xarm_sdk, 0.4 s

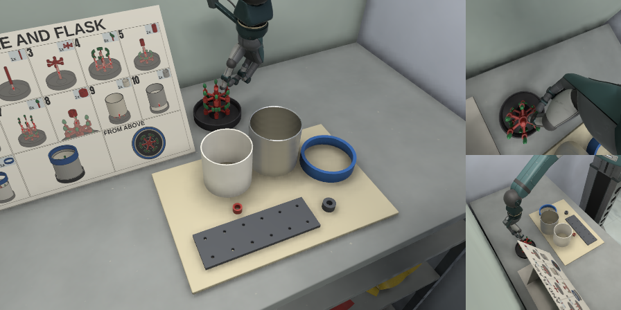R 749 97 71, -10 59 -80, 25 -77 -59, 3, tips 21 21 124, 20 40 114, 5 40 64. Base. Camera 131 447 573, 61 -34 -72, -50 -87 -1
arm.set_servo_cartesian([749.2, 96.5, 70.8, -143.8, -4.2, 15.3])
arm.set_gripper_position(30)
arm.move_thumb(20.7, 21.4, 124.4)
arm.move_index(20.0, 39.6, 113.8)
arm.move_middle(5.1, 40.0, 63.7)
base.move(0.0, 0.0, 0.0)

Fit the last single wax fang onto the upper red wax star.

arm.set_servo_cartesian([749.3, 96.6, 68.7, -143.6, -4.3, 15.3])
arm.set_gripper_position(16)
arm.move_thumb(20.0, 22.3, 124.3)
arm.move_index(20.0, 39.0, 113.4)
arm.move_middle(5.3, 39.9, 63.6)
base.move(0.1, 0.0, 0.0)
